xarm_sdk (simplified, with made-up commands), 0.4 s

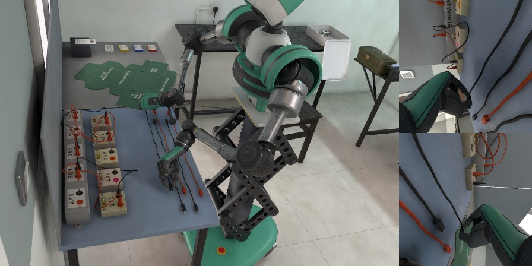R 406 -303 37, 1 -75 -66, 100 0 3, 0, tips 15 36 124, 16 58 125, 6 44 67, -10 40 59, -21 40 53. L 402 210 37, -1 74 -67, -100 -3 -2, 1, tips 15 -34 124, 17 -56 125, 6 -44 66, -10 -40 59, -21 -40 54. Base. Camera 677 1140 972, -29 -76 -58, -95 28 12
right.set_servo_cartesian([405.8, -303.1, 36.7, 177.7, 48.6, 88.0])
right.set_gripper_position(1)
right.move_thumb(15.4, 35.7, 124.2)
right.move_index(16.1, 57.9, 125.1)
right.move_middle(6.1, 43.9, 66.8)
right.move_ring(-9.7, 40.2, 58.8)
right.move_little(-21.3, 39.9, 53.4)
left.set_servo_cartesian([401.6, 209.7, 36.7, -178.3, 48.1, -86.8])
left.set_gripper_position(10)
left.move_thumb(15.2, -34.1, 123.9)
left.move_index(16.7, -56.3, 125.3)
left.move_middle(6.4, -44.0, 66.5)
left.move_ring(-9.8, -39.8, 59.1)
left.move_little(-21.1, -40.5, 53.6)
base.move(0.0, 0.0, 0.0)

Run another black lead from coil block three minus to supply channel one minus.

right.set_servo_cartesian([427.5, -270.5, 116.6, 174.3, 32.3, 81.6])
right.set_gripper_position(0)
right.move_thumb(15.4, 39.7, 123.2)
right.move_index(16.1, 53.9, 124.1)
right.move_middle(6.2, 44.2, 66.2)
right.move_ring(-9.7, 42.4, 58.4)
right.move_little(-21.4, 40.5, 53.4)
left.set_servo_cartesian([438.1, 212.1, 118.6, -174.8, 31.8, -80.3])
left.set_gripper_position(2)
left.move_thumb(16.1, -38.8, 122.8)
left.move_index(16.6, -51.4, 124.3)
left.move_middle(6.4, -45.1, 64.9)
left.move_ring(-9.8, -42.4, 58.1)
left.move_little(-21.3, -40.7, 53.0)
base.move(0.0, -0.1, 0.0)
